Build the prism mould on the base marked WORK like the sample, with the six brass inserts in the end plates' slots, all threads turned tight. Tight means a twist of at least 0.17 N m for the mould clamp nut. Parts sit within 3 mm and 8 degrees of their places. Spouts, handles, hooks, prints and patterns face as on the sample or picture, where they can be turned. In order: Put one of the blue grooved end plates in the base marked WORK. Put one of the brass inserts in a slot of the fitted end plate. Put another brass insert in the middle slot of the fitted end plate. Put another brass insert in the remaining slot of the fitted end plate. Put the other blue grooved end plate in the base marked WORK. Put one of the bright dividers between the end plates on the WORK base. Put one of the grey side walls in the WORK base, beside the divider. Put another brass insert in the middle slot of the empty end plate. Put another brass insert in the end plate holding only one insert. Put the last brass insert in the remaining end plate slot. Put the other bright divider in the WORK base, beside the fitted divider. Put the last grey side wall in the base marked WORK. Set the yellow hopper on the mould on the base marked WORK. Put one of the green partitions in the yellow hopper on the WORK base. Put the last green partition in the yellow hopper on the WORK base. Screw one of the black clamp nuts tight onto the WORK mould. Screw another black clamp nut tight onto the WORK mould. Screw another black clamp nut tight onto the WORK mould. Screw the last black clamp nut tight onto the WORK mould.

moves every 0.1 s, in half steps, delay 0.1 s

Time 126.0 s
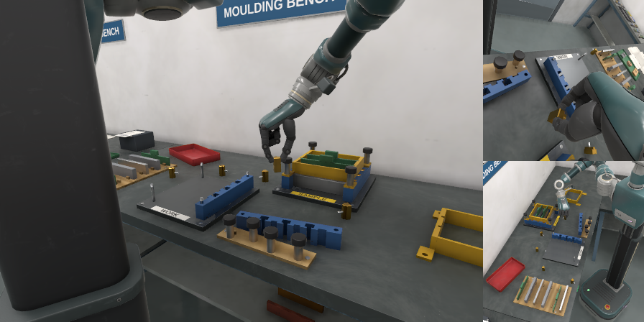C518 R519550416501600499401501490005t515532624i516559626m506545562r490542556l478542550e553459355

R408516493500436500500
R408516493498438501500
R408516493498438501500
R414518493498440501500
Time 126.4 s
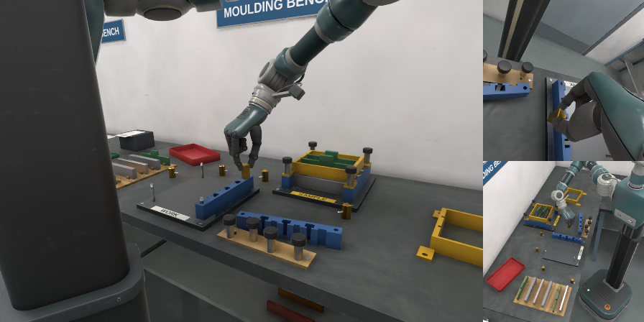C518 R500554415501600499416500446005t515532624i516559626m506545562r490542556l478542550e555461377

R422522493500446500500e471508629
R444526495500464500500e470502604
R467526496501480502500
R489516497501492502500
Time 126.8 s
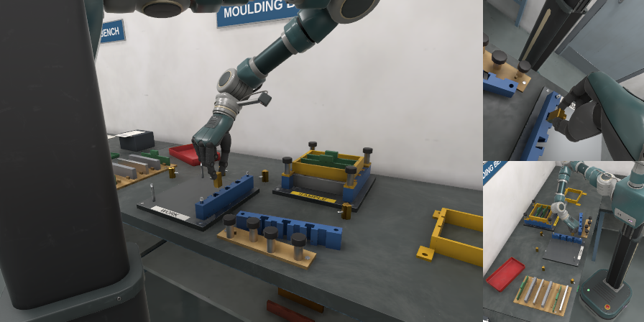C518 R484558414501600499442500418005t515532624i516559626m506545562r490542556l478542550e550463403

R497504497
R499498496
hold
hold
